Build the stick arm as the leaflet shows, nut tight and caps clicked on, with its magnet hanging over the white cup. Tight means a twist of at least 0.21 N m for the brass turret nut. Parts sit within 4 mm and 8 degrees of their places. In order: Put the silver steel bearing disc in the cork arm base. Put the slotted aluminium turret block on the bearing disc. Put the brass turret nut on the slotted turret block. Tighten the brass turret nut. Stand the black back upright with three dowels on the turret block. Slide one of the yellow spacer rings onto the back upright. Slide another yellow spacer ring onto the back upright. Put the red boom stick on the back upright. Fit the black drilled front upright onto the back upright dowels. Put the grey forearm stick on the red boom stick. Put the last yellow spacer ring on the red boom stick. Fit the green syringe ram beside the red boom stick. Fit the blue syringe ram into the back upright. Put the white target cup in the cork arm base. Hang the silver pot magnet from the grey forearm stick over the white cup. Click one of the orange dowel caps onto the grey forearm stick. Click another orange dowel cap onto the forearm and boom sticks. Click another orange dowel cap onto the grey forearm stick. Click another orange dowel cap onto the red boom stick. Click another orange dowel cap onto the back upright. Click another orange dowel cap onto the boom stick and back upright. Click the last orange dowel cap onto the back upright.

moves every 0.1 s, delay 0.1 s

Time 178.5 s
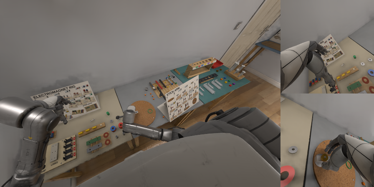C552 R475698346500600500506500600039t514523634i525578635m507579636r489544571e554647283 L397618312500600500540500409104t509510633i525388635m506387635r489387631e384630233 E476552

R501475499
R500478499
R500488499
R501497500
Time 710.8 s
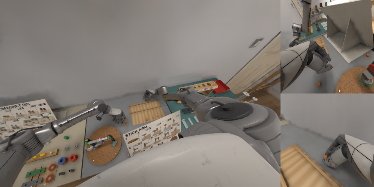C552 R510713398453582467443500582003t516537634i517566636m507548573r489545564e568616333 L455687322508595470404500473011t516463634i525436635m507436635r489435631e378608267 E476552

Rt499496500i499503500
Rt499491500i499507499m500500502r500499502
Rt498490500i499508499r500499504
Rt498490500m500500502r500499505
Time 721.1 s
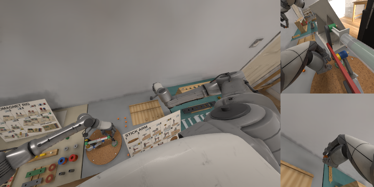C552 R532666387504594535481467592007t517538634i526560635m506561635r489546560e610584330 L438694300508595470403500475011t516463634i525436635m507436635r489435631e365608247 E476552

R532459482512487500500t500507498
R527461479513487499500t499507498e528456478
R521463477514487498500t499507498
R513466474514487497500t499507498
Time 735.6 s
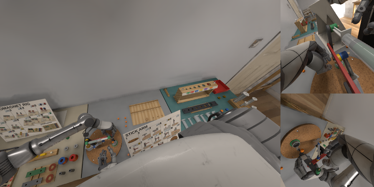C552 R445666272457532584424537447019t516533634i525569635m507569635r489544571e562648271 L439694300508595470403500475011t516463634i525436635m507436635r489435631e366608248 E476552

R501463509486496512500
R506465515486497512500
R511467521486497511500
R518470530486497510500
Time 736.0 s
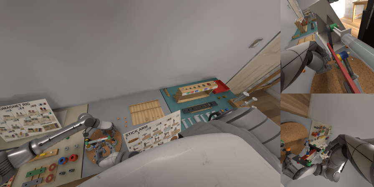C552 R446649278445542572423508437020t516533634i525569636m507569635r489544571e570645282 L439694300508595470403500475011t516463634i525436635m507436635r489435631e366608248 E476552

R524473537485498509500
R528478542486500507500e541473538
R530484544488501505500e543469534
R532490545490501504500e545465529
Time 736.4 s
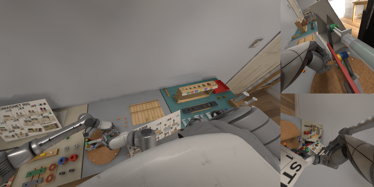C552 R457640294439551561424486436020t516533634i525569636m507569635r489544571e587634298 L439694300508595470403500475011t516463634i525436635m507436635r489435631e366608248 E476552

R532494544491502502500
R532496544492502501500
R532498543493502501500
R533500543493502500500
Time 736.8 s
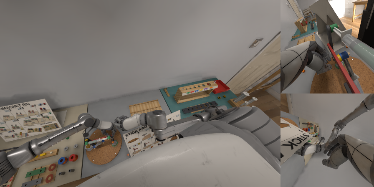C552 R469638311439556556424477440020t516533634i525569636m507569635r489544571e601621305 L439694300508595470403500475011t516463634i525436635m507436635r489435631e366608248 E476552

R533502543494503499500
R532503543494503498500
R532504542494503498500
R533505542494503497500
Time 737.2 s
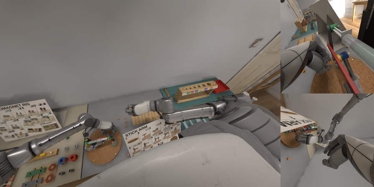C552 R483639329442563551421472445020t516533634i525569636m507569635r489544571e615604310 L439694300508595470403500475011t516463634i525436635m507436635r489435631e365608247 E476552

R535506540494503497500
R536507539494503497500
R536509538494503496500
R537511536493503495500
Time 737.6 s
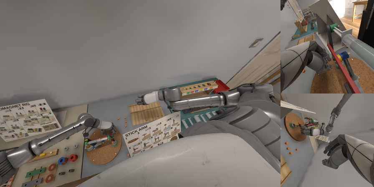C552 R498642347446570547418470451020t516533634i525569636m507569635r489544571e623587313 L439694300508595470403500475011t516463634i525436635m507436635r489435631e365608247 E476552

R539512533492503495500
R540515530492503494500
R541518526492503493500
R542522519491503492500
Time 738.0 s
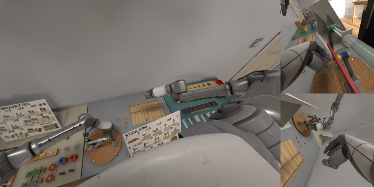C552 R515649361453579540414471457020t516533634i525569636m507569635r489544571e625572317 L439694300508595470403500475011t516463634i525436635m507436635r489435631e365608247 E476552

R543526512491504491500
R541529503491503489500
R539531495491503488500
R535533486491503488500
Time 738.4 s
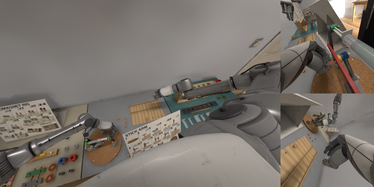C552 R534661365466589530409478465020t516533634i525569636m507569635r489544571e624564320 L439694300507595470403500475011t516463634i525436635m507436635r489435631e365608247 E476552

R533534480491502488500
R531534477491502488500
R529535476491502489500
R528537476491502489500
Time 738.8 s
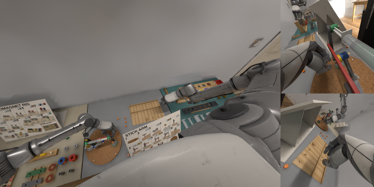C552 R549677356483597519405489471020t516533634i525569636m507569635r489544571e623564321 L439694300508595470403500475011t516463634i525436635m507436635r489435631e365608247 E476552

R527538478491503489500
R526540480491503490500
R522541482490503492500
R513538488493503495500
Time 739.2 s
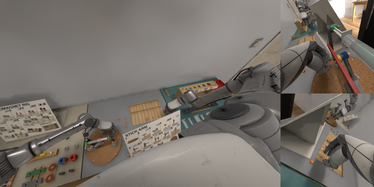C552 R562697346498600503403499476020t516533634i525569636m507569635r489544571e619572324 L439694300508595470403500475011t516463634i525436635m507436635r489435631e365608247 E476552

R505532495496502498500
R501518498
hold
R499499499
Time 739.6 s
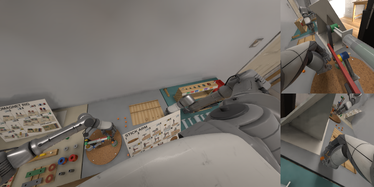C552 R564706345500600500402500478020t516533634i525569636m507569635r489544571e616580324 L439694300508595470403500475011t516463634i525436635m507436635r489435631e365608247 E476552

hold
hold
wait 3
R499498498
R498498498
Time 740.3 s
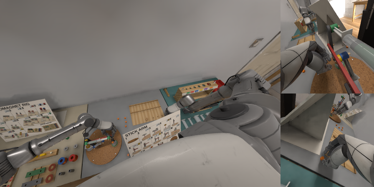C552 R564706345500600500402500478020t516533634i525569636m507569635r489544571e616580324 L439694300508595470403500475011t516463634i525436635m507436635r489435631e365608247 E476552

hold
hold
hold
R499506499
R499512499
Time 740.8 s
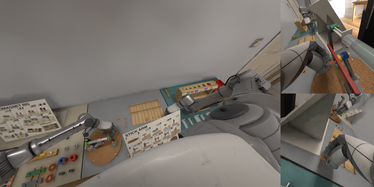C552 R563706345500600500402500478020t516533634i525569636m507569635r489544571e616581324 L439694300508595470403500475011t516463634i525436635m507436635r489435631e365608247 E476552

R499513499
R499510499
R499509498
R500507498
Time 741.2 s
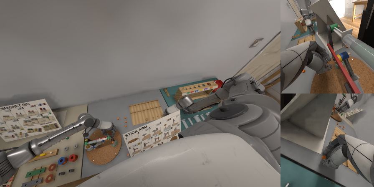C552 R563711345500600500402500478020t516533634i525569636m507569635r489544571e614585324 L439694300508595470403500475011t516463634i525436635m507436635r489435631e365608247 E476552

R500504499
hold
hold
Rt500503500i500496500m500497500
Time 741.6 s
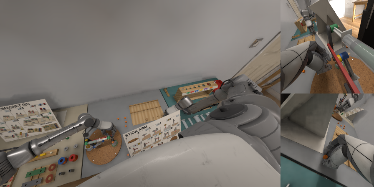C552 R563713345500600500402500478020t516533634i525569635m507569635r489544571e614587324 L439694300508595470403500475011t516463634i525436635m507436635r489435631e365608247 E476552

Rt501505500i500495500m500495500
Ri500494500
R500500499t501504500i500494499m500495500
R501499499t501503500i500493499m500495500
Rt500499500i500497499m500495500
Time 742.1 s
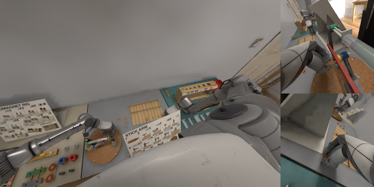C552 R563713345500600500402500478010t516537634i526564636m507563635r489544571e614586324 L439694300508595470403500475011t516463634i525436635m507436635r489435631e366608247 E476552

Ri500499500m500495500
Rt500504499i499498499m500499499
R499497499t501509498i499496499m500499499r500500498
R499494499t501510498r500500497
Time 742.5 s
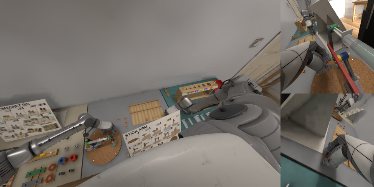C552 R563713345500600500402500478009t516536634i526562636m507559636r489544571e614586324 L439694300508595470403500475011t516463634i525436635m507436635r489435631e365608247 E476552

R500487499t501508498m500498499r500500497
R501480499t500507498i499495498m500497498r500500497
R501480499t500506498r500500497
R500489498t500507498r500500497
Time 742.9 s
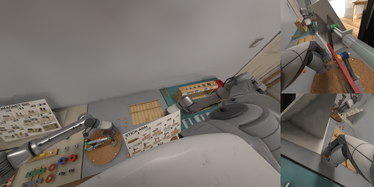C552 R563708345500600500402500478007t517538634i526562636m507560635r489544568e615582324 L439694300508595470403500475011t516463634i525436635m507436635r489435631e365608247 E476552

Rt501508498r500500497
Rt501508498r500501497
Rt501508497r500501497
Rt501508497i499494498
